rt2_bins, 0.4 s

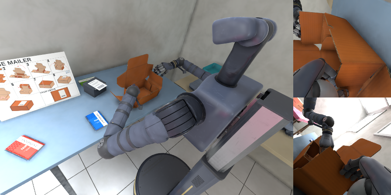R 550 -215 127, 27 58 -77, -7 81 59, 60, tips 15 9 124, 21 84 125, 4 85 125, -13 85 121, -28 87 109. L 530 67 52, 65 11 -75, -17 99 0, 0, tips 15 -40 123, 21 -52 126, 3 -52 124, -13 -52 122, -28 -50 109. Base. Camera -71 521 703, 52 -55 -65, -62 -77 15

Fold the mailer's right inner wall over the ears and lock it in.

0 125 166 129 123 121 123 94 128 128 128 128 128 128 128 128 128 128 128 128 128 128 128 128 128 128 128 128 128 255 128 128 128 128 128 128 128 128 128 128 128 128 128 128 128 128 128 128
